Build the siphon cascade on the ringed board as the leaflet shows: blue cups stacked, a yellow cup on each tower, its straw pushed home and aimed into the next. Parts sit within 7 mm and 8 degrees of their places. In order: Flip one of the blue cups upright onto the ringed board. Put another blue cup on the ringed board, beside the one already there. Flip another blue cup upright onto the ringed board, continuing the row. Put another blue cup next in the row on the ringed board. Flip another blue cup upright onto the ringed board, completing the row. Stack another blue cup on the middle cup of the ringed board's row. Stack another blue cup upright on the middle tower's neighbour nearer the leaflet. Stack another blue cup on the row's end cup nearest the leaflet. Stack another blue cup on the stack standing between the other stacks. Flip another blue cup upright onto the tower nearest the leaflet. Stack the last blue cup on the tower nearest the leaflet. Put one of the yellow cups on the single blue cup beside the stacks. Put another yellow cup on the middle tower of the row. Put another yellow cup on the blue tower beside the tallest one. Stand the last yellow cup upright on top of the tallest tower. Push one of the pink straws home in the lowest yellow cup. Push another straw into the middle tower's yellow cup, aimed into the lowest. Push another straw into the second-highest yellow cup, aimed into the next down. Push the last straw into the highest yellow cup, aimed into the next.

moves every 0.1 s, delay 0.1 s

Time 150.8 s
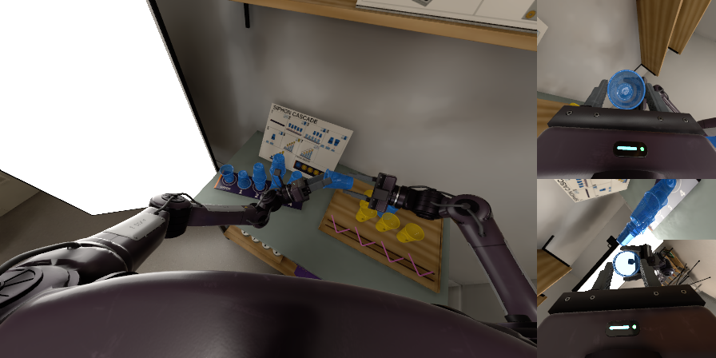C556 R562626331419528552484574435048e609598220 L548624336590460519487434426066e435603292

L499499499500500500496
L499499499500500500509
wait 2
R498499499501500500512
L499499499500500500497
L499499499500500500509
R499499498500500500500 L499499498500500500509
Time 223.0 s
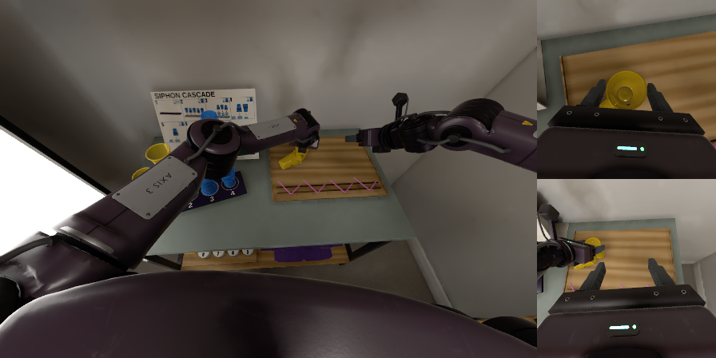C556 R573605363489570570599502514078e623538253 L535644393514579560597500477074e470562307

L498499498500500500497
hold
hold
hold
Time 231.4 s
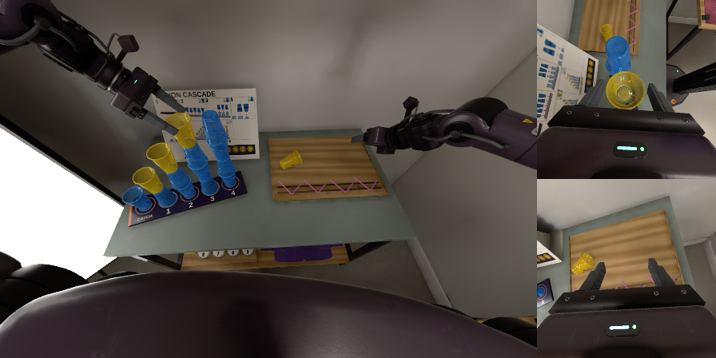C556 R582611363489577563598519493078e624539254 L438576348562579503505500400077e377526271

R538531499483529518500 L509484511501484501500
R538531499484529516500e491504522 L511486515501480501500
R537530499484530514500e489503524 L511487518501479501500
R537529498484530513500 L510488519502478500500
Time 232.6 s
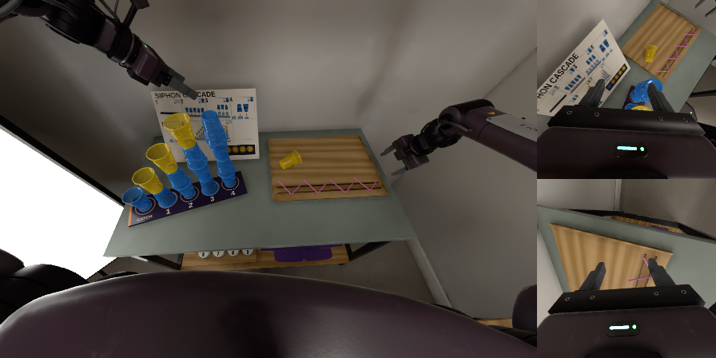C556 R617639362491596526529527408078e614547273 L444564366549578539559503419077e378525272

hold
hold
L500500499
L500500500
hold
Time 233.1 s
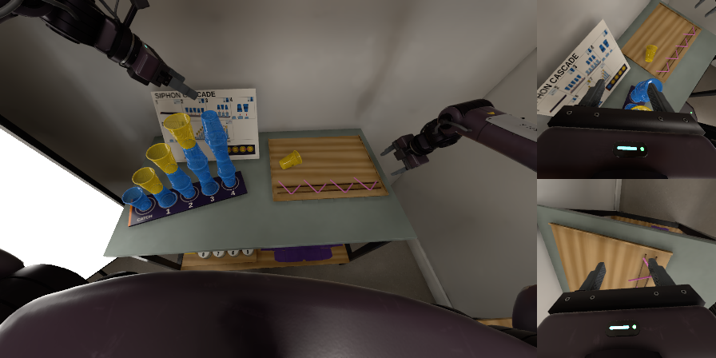C556 R617639362492596526529527408078e614547273 L444564366549578539559503419077e378525272

L499500499
hold
hold
L500499498 B499501504
B496503515
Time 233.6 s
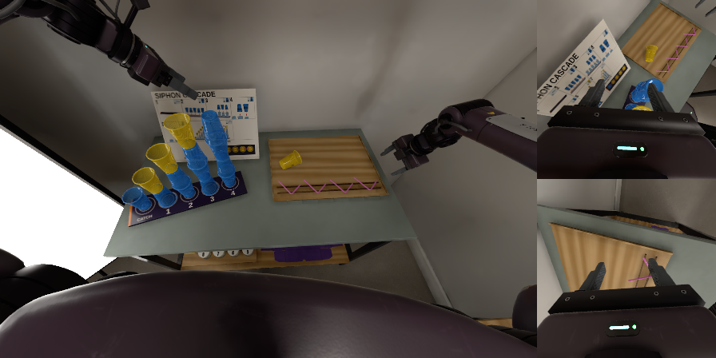C556 R617639362492596526529527408078e614547273 L444564366549578539559503419077e378525272

R499499498 B492506530
B488509544
B485512556
B483513565
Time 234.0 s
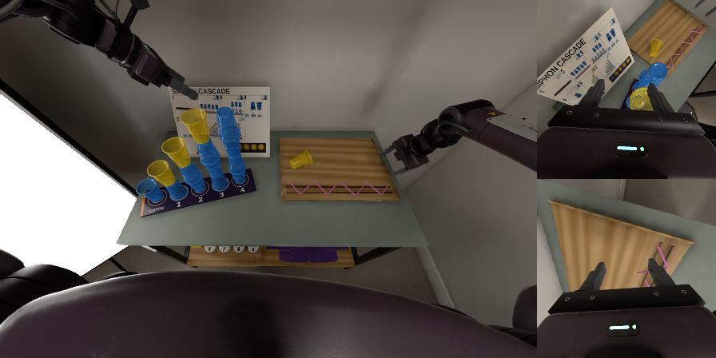C556 R616640361491596526529527408078e613547272 L444564366548579539559503419077e377525271

B481514569
B481513569
B482513565
B484511558
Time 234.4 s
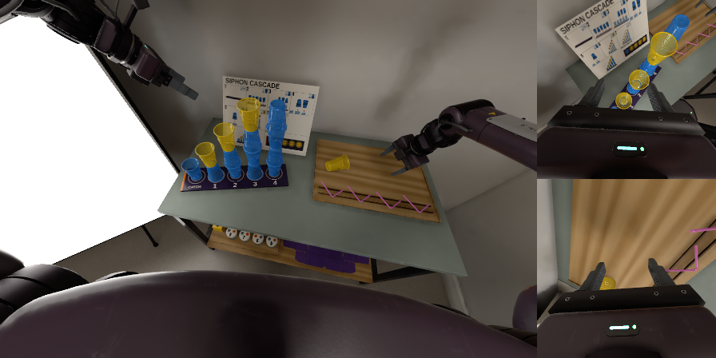C556 R617639361492596526529527408078e615547272 L444564366549578539559503419077e378525271

B488509547
B492507534
B495504518
hold
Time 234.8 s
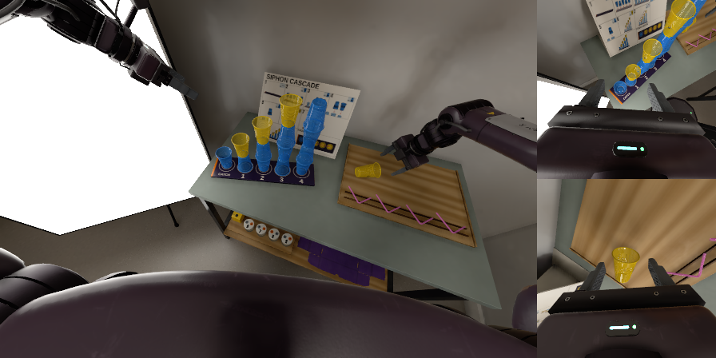C555 R617639362492596526529527408078e615547274 L444564367549578539559503419077e379525273

hold
hold
hold
hold
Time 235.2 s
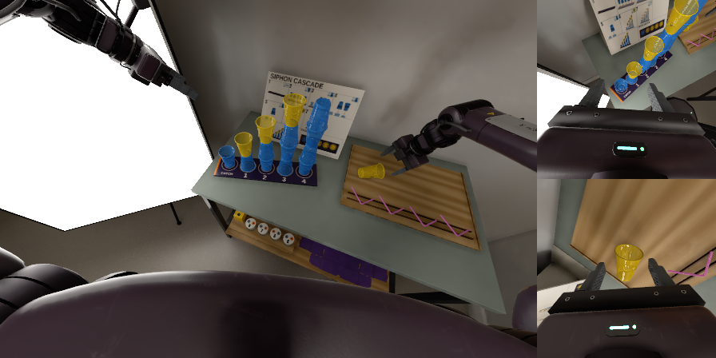C556 R617640362492596526529527408078e614547273 L444564366549578539559503419077e378525272

hold
hold
hold
hold
R499500501498504501500
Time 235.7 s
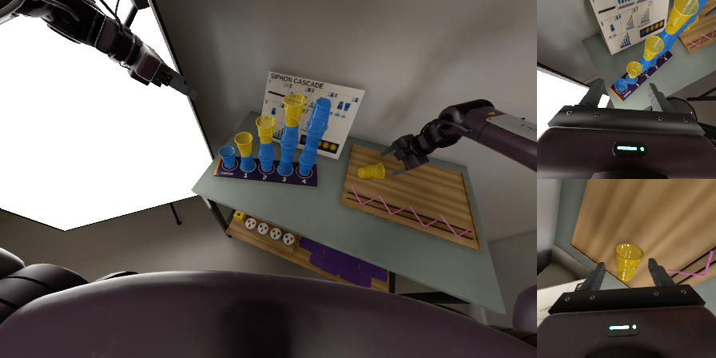C556 R617639362492596526529527408078e614547273 L444564366549578539559503419077e378525272

R499501503496509502500
R498502505494514502500
R498504505493516503500
R498508503495512502500
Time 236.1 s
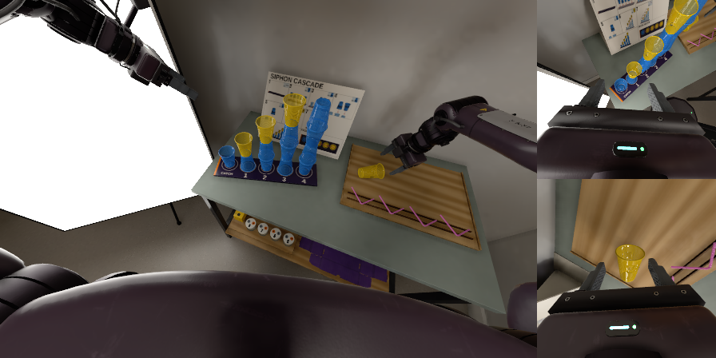C556 R617640363492597521516522404078e610548278 L444564366549578539559503419077e378525272

R499510500498506501500
R500506498499502500500
R500501498
hold
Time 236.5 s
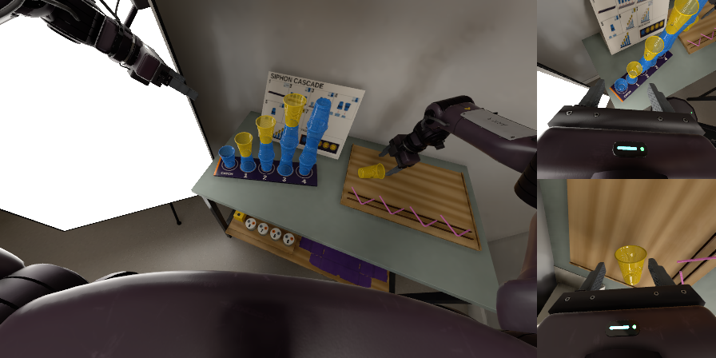C556 R616644364492598517505518402078e606551282 L444564366549578539559503419077e378525272

hold
R501505497
R502511496
R502518496
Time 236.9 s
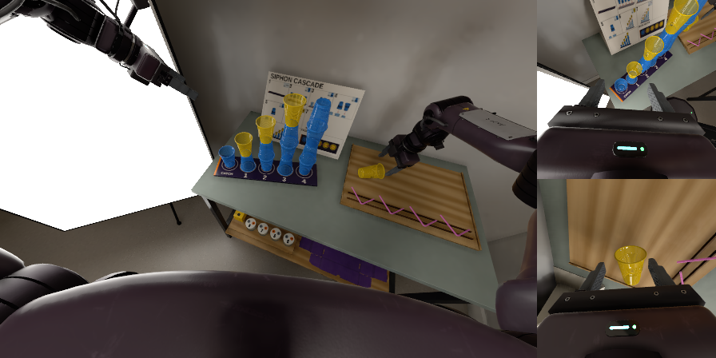C556 R617645364493598517505517402078e606551283 L444564366549578539559503419077e378525272

R501521498
R500520499500501500500
R498515500
R498509500
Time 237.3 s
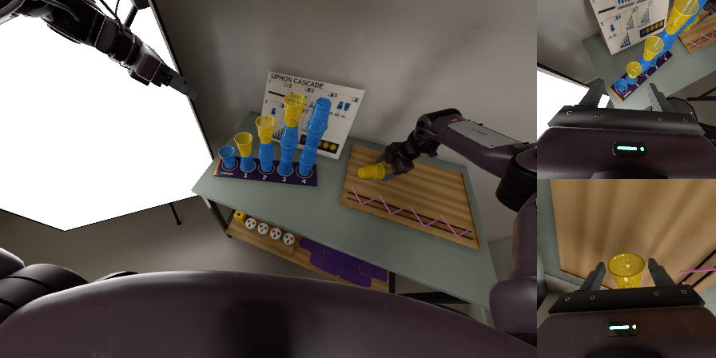C556 R617654364492598517504517402078e603556284 L444564366549578539559503419077e378525272

R499504499
hold
R500500498
R500499499500500500497
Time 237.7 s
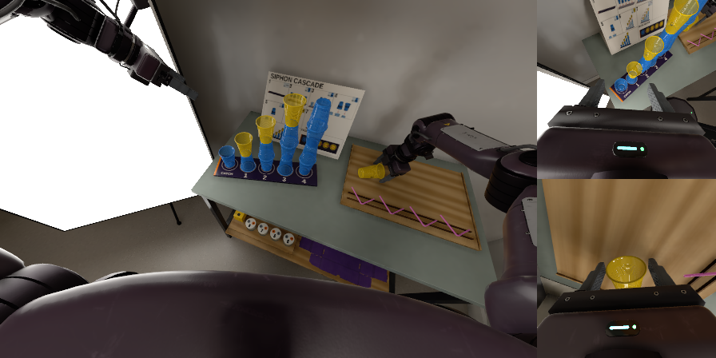C556 R617657364493598517504517402078e602558285 L444564366549578539559503419077e378525272

R499499498
hold
hold
R500499498500500500497
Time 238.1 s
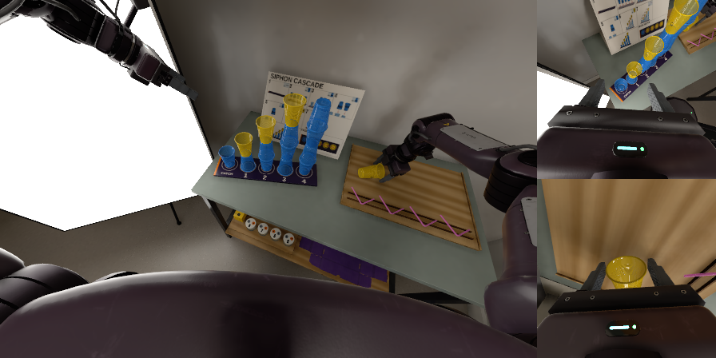C556 R617657364493598517504517402075e602558285 L444564366549578539559503419077e378525272

hold
R499499498500500500497
hold
hold
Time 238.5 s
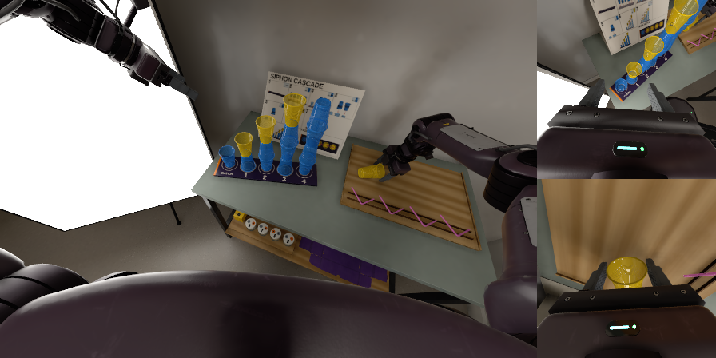C556 R617657364493598517504517402069e602558285 L444564366549578539559503419077e378525272

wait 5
R500499498
hold
hold
hold
R499497498
R499493498
R500485498
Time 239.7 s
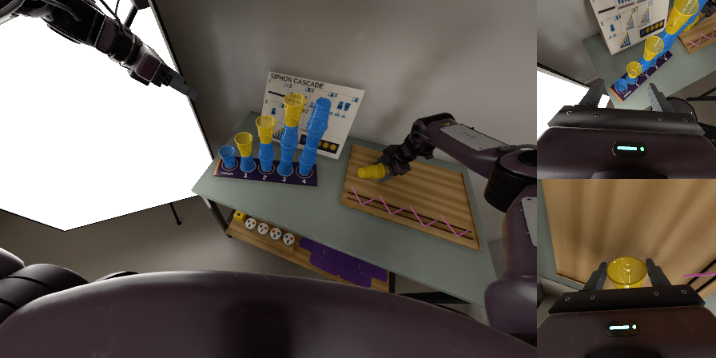C556 R617656364493598517504517402069e602558285 L444564366549578539559503419077e378525272

R500479498502498501500
R498478498506487503500
R497480498511476504500
R497485499515470504500
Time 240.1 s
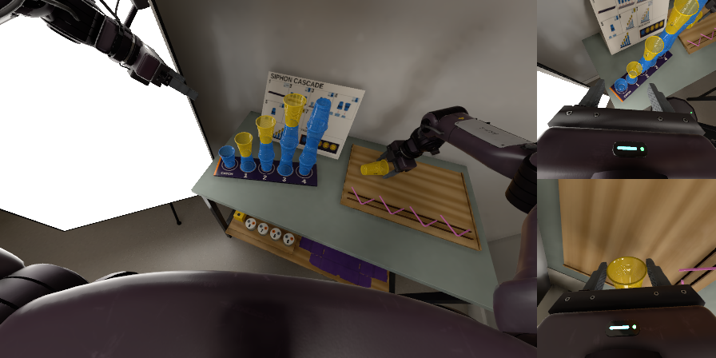C556 R617649364489597520512521403069e607554281 L444564366549578539559503419077e378525272

R497490499518467504500
R497493499521466503500
R497493498523467502500
R496493497524469500500
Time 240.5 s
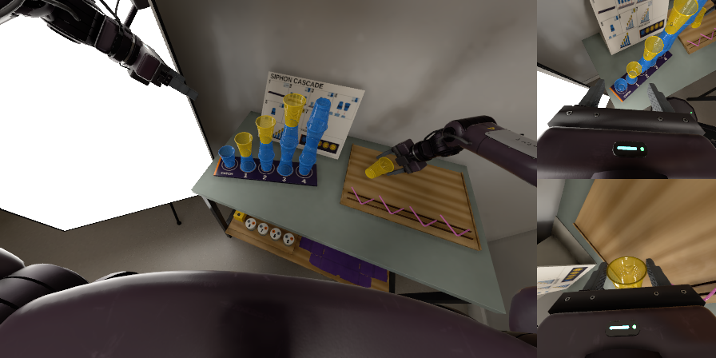C556 R615644364471589535553546428069e615552271 L444564366549578539559503419077e378525272

R496493497526471499500
R497492497528472498500
R497492496529473496500
R496493496530476495500
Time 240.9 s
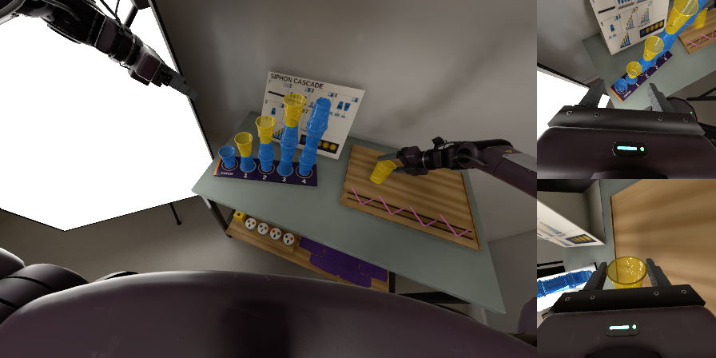C556 R614641364452573549576563481069e620555262 L444564366549578539559503419077e378525272

R497493496531478495500
R497492495532480494500
R497492495532481494500
R497492495533483493500
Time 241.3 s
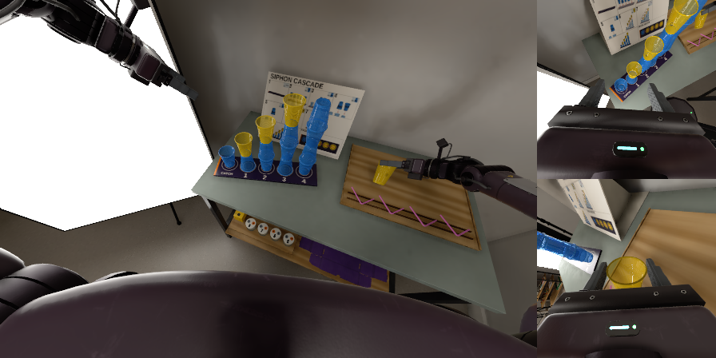C556 R613639362439552560578551536069e622560257 L444564366549578539559503419077e378525272

R497493495534486493500
R497494495532489493500
R497497494527492494500
R497501496518496496500
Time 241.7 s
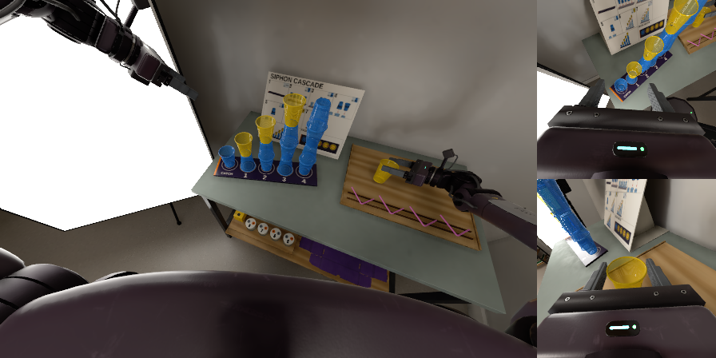C556 R612636360429529564570515570069e619572256 L444564366549578539559503419077e378525272

R498505497508498499500e488520508
R498502499503499500500e490513508
hold
hold
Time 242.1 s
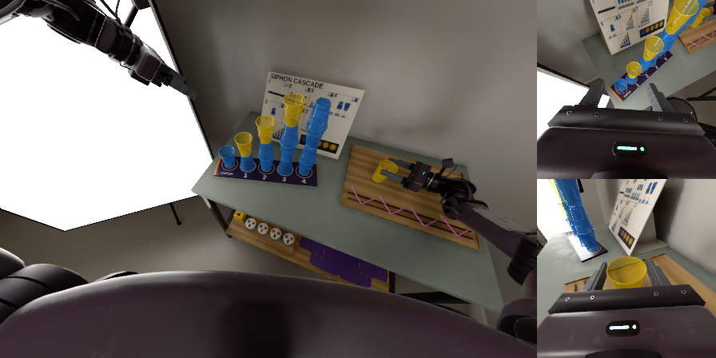C556 R611637359427520565566500575069e615580258 L444564366549578539559503419077e378525272

R499499499
hold
R499501500
R499503500500501500500
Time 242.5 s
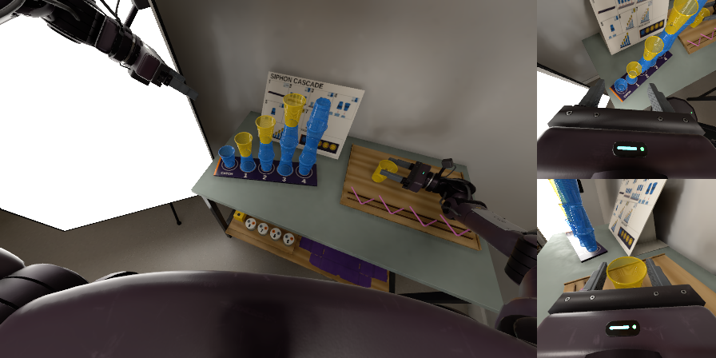C556 R612637359427520565567500575069e615580258 L444564366549578539559503419077e378525272

R499506500
R499508500
R498508499
R499505499
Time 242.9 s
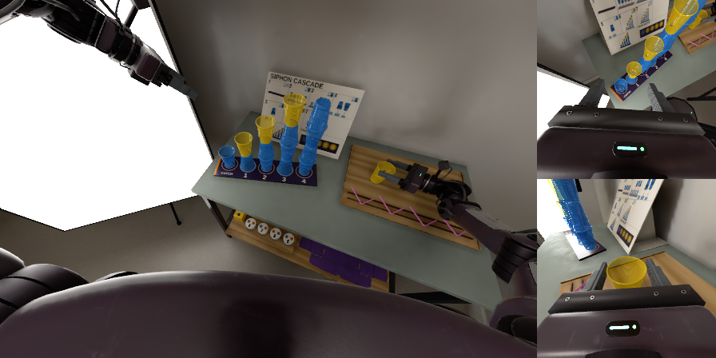C556 R611641360427520566567500574069e613583259 L444564366549578539559503419077e378525272

R499503499
R499501498500500500509
hold
hold
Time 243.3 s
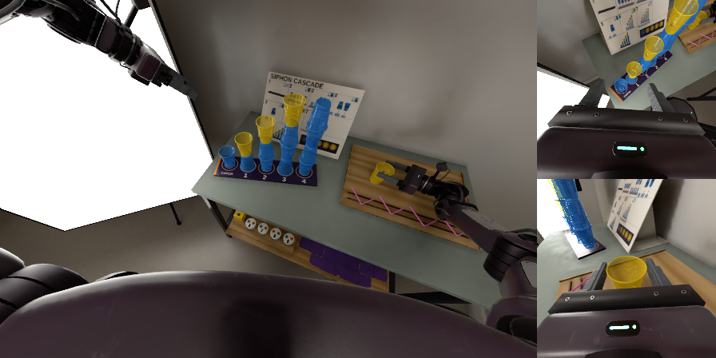C556 R611642360427520566567500574069e612585260 L444564366549578539559503419077e378525272

hold
hold
hold
hold
hold
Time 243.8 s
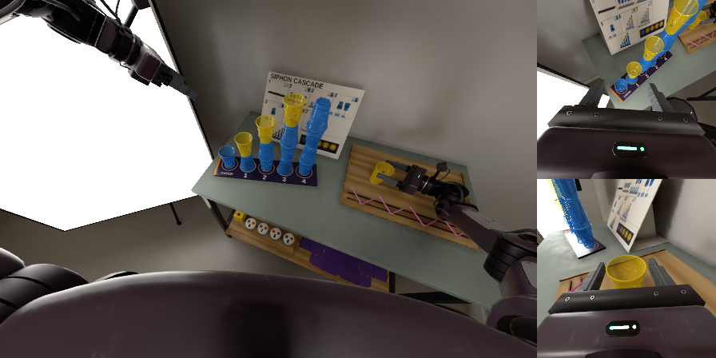C556 R611642360427520566567500574078e611585260 L444564366549578539559503419077e378525272

hold
hold
R499498500
R498498500
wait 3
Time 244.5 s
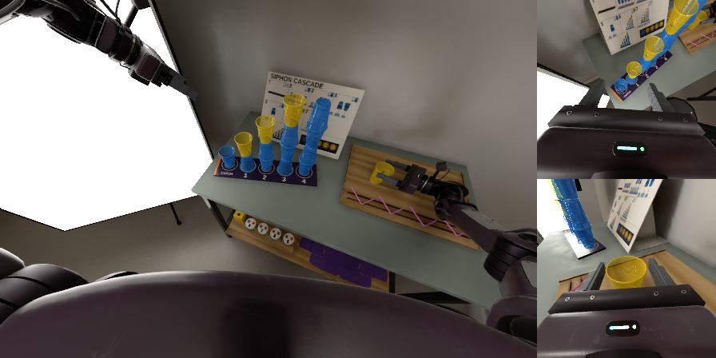C556 R611642360427520566567500574078e611585260 L444564366549578539559503419077e378525272

R499496499
R499492499
R500483499
R499477499499501499500
R499478501493504499500
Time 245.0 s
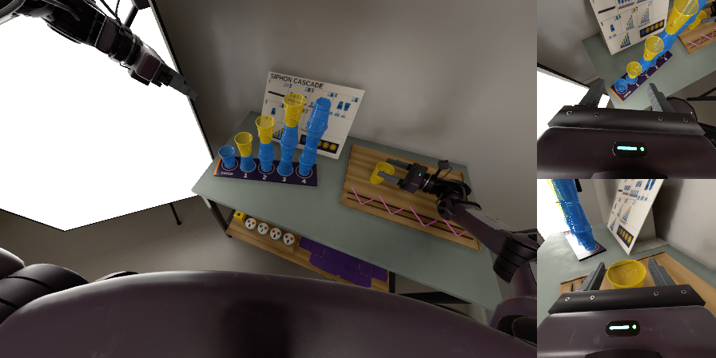C556 R611639360427520566567500574078e614582259 L444564366549578539559503419077e378525272

R499483502487508499500
R500491501482513498500
R500497500479517498500
R500500500477520498500
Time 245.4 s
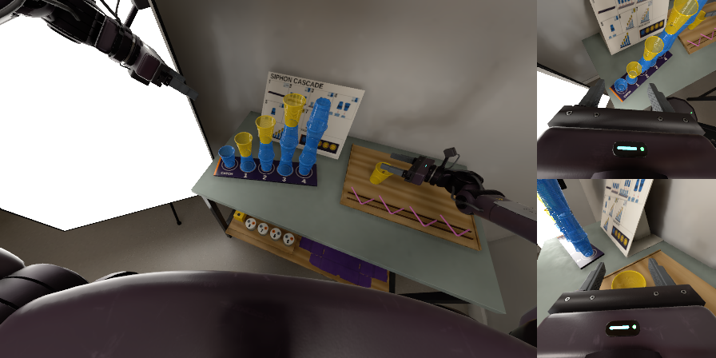C556 R611632361436533570576511564078e623563253 L444564366549578539559503419077e378525272

R500500499476522498500
R500500499477524497500
R500500499477527497500
R501501498479529497500
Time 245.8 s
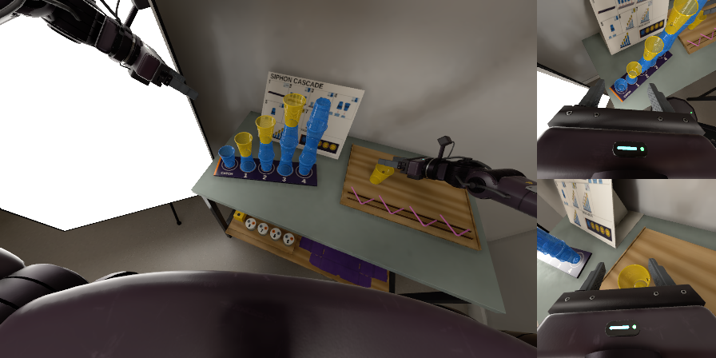C556 R611632362461559571592526529078e626551246 L444564367549578539559503419077e378525272

R501500498481531496500
R501499498483532495500
R502499498485533494500
R503500497487534493500
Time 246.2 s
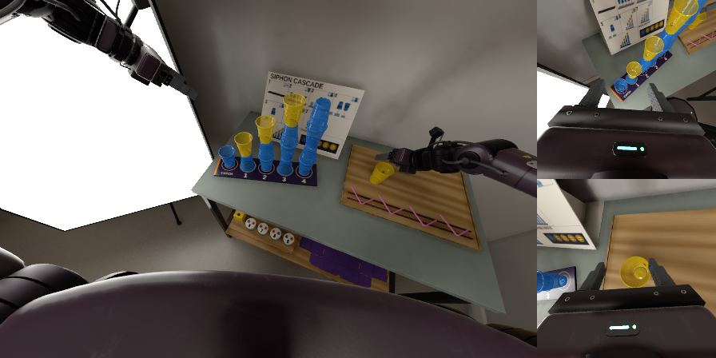C556 R612633361496580560595522477078e625548250 L444564367549578539559503419077e378525272

R503499497490534492500
R502500496493533492500
R501502496495529492500
R500505497497519494500
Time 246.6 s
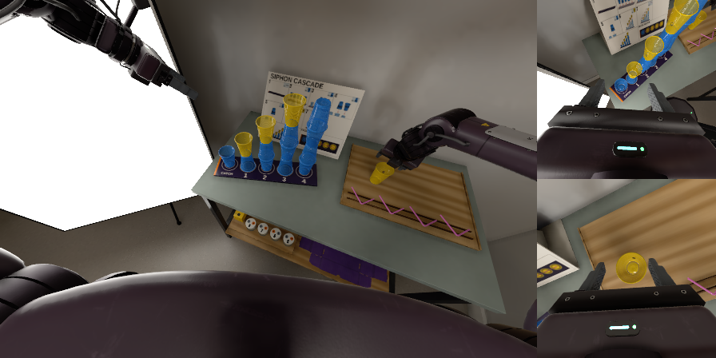C556 R614632359531586540572506431078e618545266 L444564366549578539559503419077e378525272

R500508498498509497500
R501507498
hold
hold
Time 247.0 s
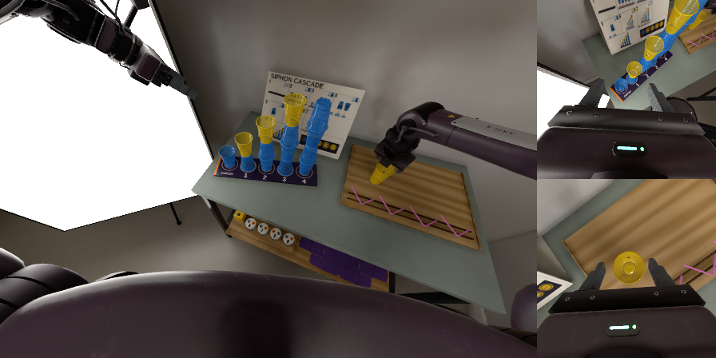C556 R614635359543585531559500419078e613547274 L444564366549578539559503419077e378525272

R499499499
R499500499
R500503499e497499505
R501507498
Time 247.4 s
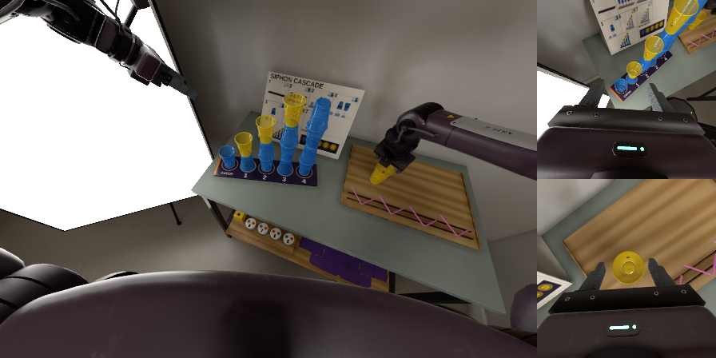C556 R614635359542585531559500419078e613547275 L444564366549578539559503419077e378525272

R502511498
R502515497
R501514498
R500511498
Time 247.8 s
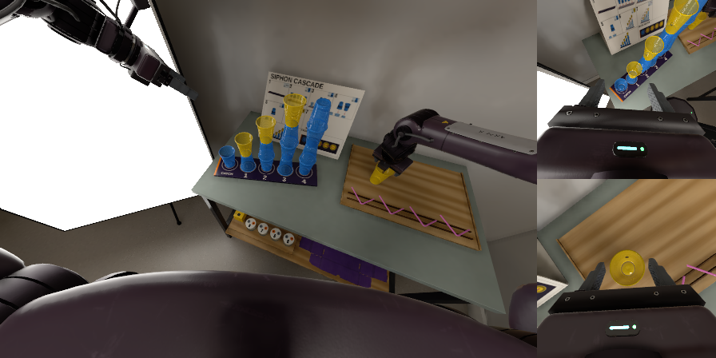C556 R615640358542585531559500419078e612548275 L444564366549578539559503419077e378525272

R500506499
R500503498
R500501498
hold
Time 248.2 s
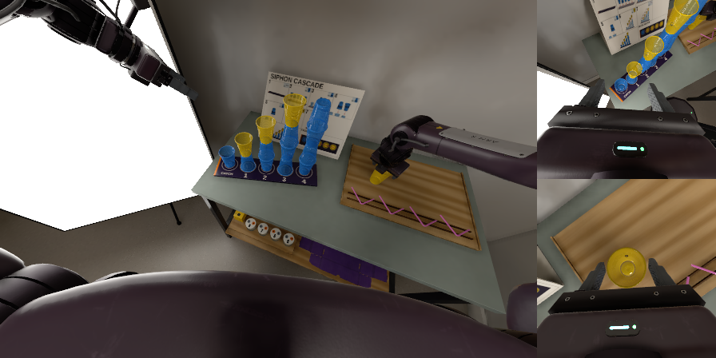C556 R615644358542585531559500419078e612550276 L444564366549578539559503419077e378525272

hold
R501499499500500500497
R500499499500500500496
R500499499
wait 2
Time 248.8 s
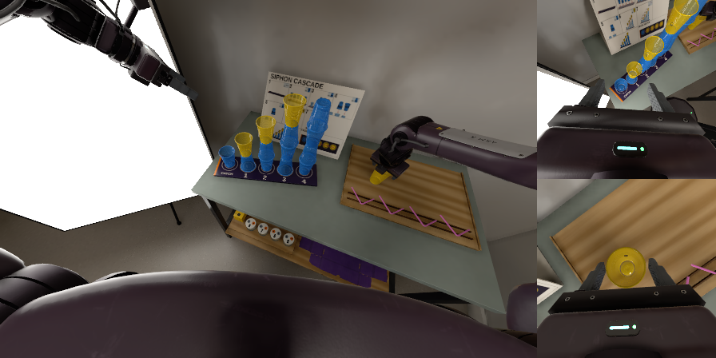C556 R615644358542585530559500419078e612550276 L444564366549578539559503419077e378525272

R500499499501500500497
hold
R500499499500500500497
hold
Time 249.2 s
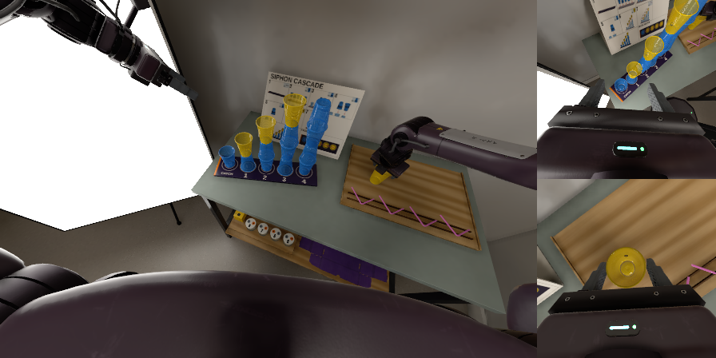C556 R615644358542585531559500419071e612550275 L444564366549578539559503419077e378525272

R500499499500500500497
hold
hold
R500500499
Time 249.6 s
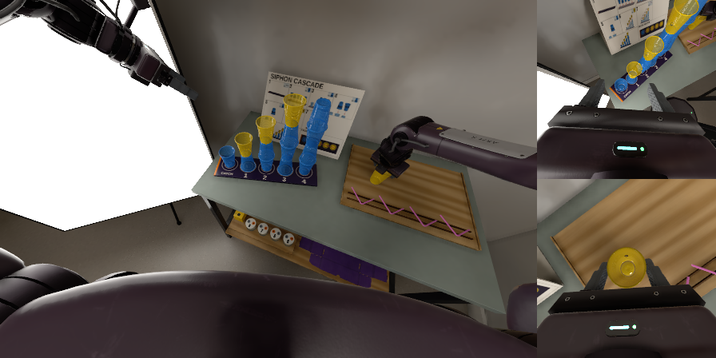C556 R615644358542585531559500419066e612550276 L444564366549578539559503419077e378525272

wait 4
R500497499
R500493499
R500484499
R499478500499498501500
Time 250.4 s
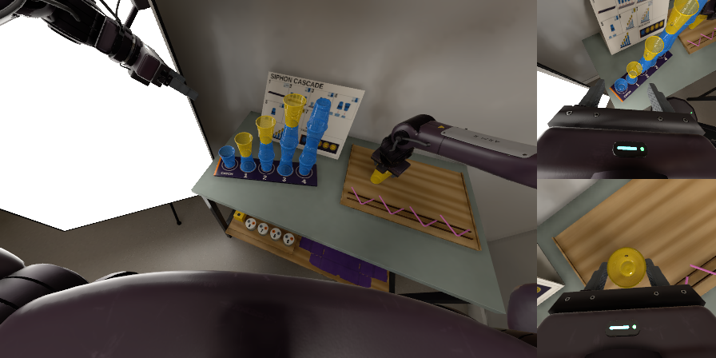C556 R615642358542585531559500419066e612549275 L444564366549578539559503419077e378525272

R490480507494486503500
R482487514488472505500
R477494518486464506500
R475497518487462507500e486493516
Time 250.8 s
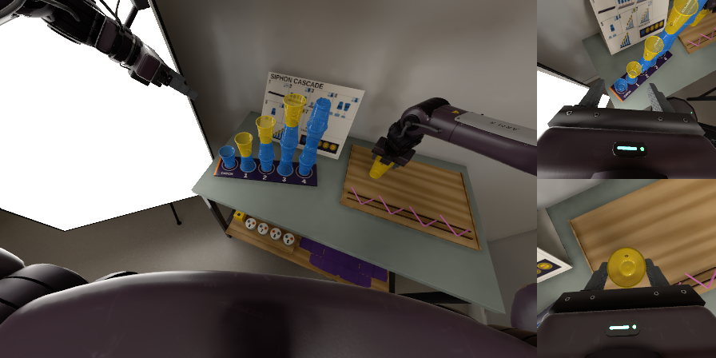C556 R609635363529591530580495440066e613546275 L444564366549578539559503419077e378525272

R474494516490461508500e487493514
R473489514493459508500e487492513
R472485510496459508500
R471480509498459509500
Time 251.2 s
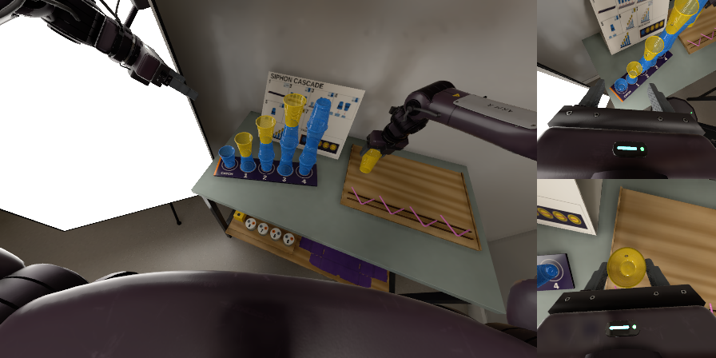C556 R598632370501597526600500497066e608542280 L444564366549578539559503419077e378525272

R471476507501459510500
R470472505504460510500
R469468502506461510500
R468464500508463511500
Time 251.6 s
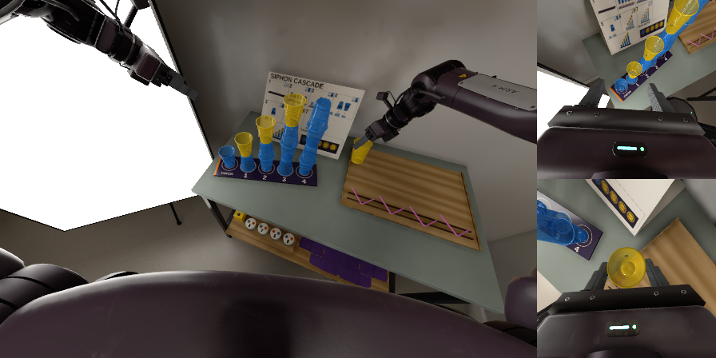C556 R584621373472594520582513555066e603538284 L444564366549578539559503419077e378525272

R468459496509467511500
R468454492509471510500
R469452488509476508500
R471451485508481507500
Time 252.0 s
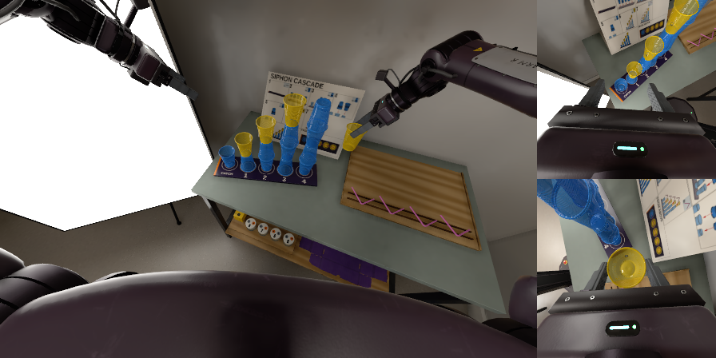C556 R570602371450586513544512589066e601531284 L444564366549578539559503419077e378525272

R474452482506485506500
R475452481505489505500
R476452480504492504500
R477452479503493503500
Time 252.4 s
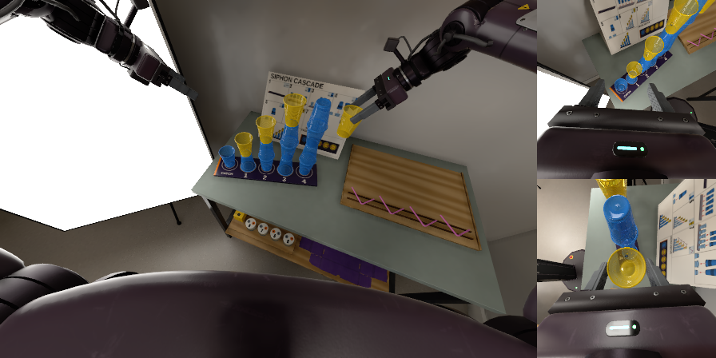C556 R559581364441580510524506597066e603522278 L444564366549578539559503419077e378525272

R477451479503494503500
R477452480503494503500
R479456481502495502500
R481462484502496502500
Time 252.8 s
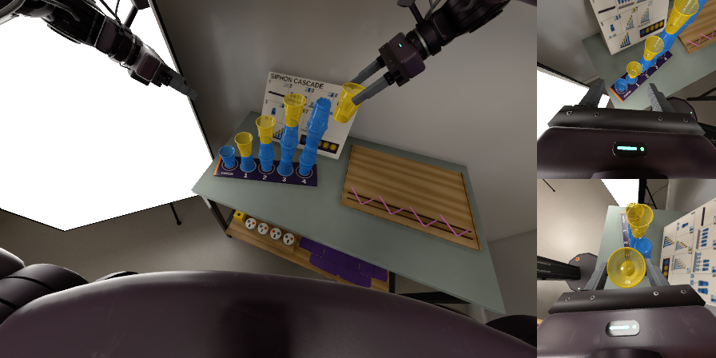C556 R549560356437577508515501599066e605515272 L444564366549578539559503419077e378525272

R487476493501497502500
R492490500501498501500
R496498502
hold
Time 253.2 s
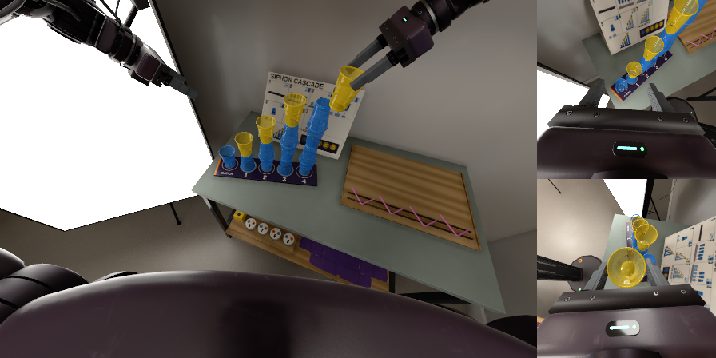C556 R543551354436576507511500599066e603511271 L444564366549578539559503419077e378525272

hold
hold
hold
hold
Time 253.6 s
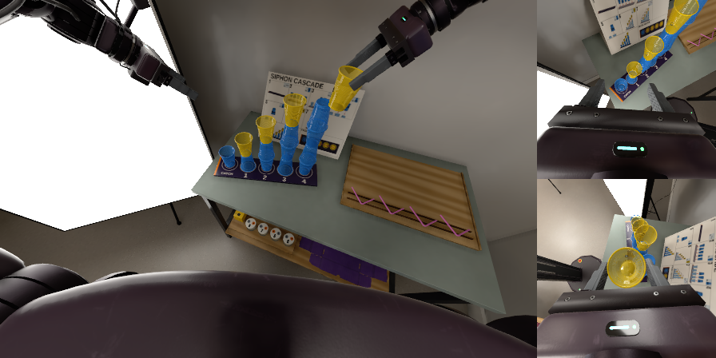C556 R543551354436576507511500599066e603511271 L444564366549578539559503419077e378525272

R501501499
R502501499
hold
hold
